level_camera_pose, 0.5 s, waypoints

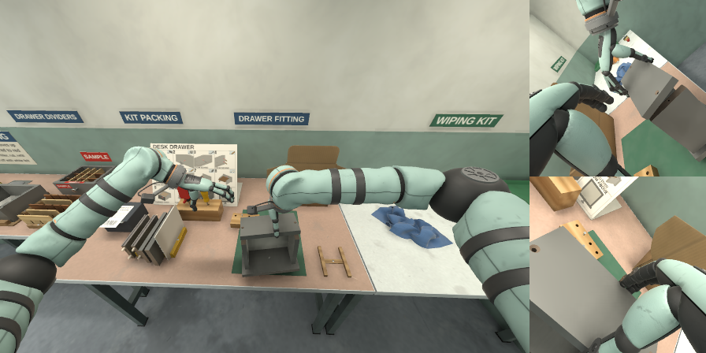R 28 422 343, 1 98 -18, -10 18 98, 74, tips 12 -3 105, 17 83 106, 4 84 105. L -152 374 372, 25 97 3, -96 25 -10, 81, tips 12 18 99, 18 -97 99, 4 -97 101. Base. Camera 632, 0 59 81, 100 0 0
R507606336501598482490518598074t500500500i500500500m500500500 L462594343525597503404525490081t500500500i500500500m500500500 B500500500

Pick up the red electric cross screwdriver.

R507607336501598482490518598059t502551493i499467499m500479499 L462594343525597503404525490080t501501500i500499499
